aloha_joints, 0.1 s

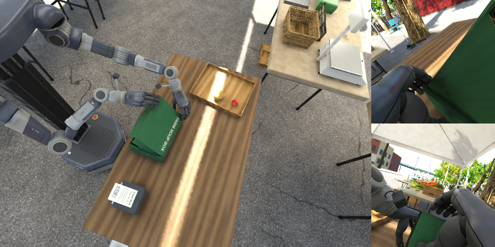R joints -7 40 -53 87 -30 -51 76, 580 153 204, 61 43 -66, 74 0 68, 64, tips 16 7 124, 21 86 126, 4 86 126, -12 86 122, -28 88 109. L joints 27 60 -44 38 82 -56 -41, 707 196 71, 8 -35 -93, -85 47 -25, 59, tips 15 -10 124, 21 -85 126, 4 -84 125, -12 -84 122, -27 -86 109. Torso joints 539. Base. Camera 873 -298 1015, -10 43 -90, 93 37 7
[0.474, 1.051, -0.771, 0.672, 1.425, -0.976, -0.723, 0.62, 0.015, -0.010, 0.124, 0.021, -0.085, 0.126, 0.004, -0.084, 0.125, -0.012, -0.084, 0.122, -0.027, -0.086, 0.109, -0.115, 0.695, -0.922, 1.518, -0.517, -0.891, 1.322, 0.67, 0.016, 0.007, 0.124, 0.021, 0.086, 0.126, 0.004, 0.086, 0.126, -0.012, 0.086, 0.122, -0.028, 0.088, 0.109, 0.539, 0.000, 0.000, 0.000]

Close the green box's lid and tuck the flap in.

[0.475, 1.055, -0.782, 0.668, 1.436, -0.974, -0.726, 0.60, 0.015, -0.010, 0.124, 0.022, -0.080, 0.126, 0.004, -0.084, 0.125, -0.012, -0.084, 0.122, -0.028, -0.085, 0.109, -0.112, 0.670, -0.926, 1.465, -0.570, -0.833, 1.372, 0.61, 0.015, 0.010, 0.125, 0.021, 0.085, 0.126, 0.004, 0.085, 0.126, -0.013, 0.083, 0.122, -0.028, 0.084, 0.109, 0.539, 0.000, 0.000, 0.000]
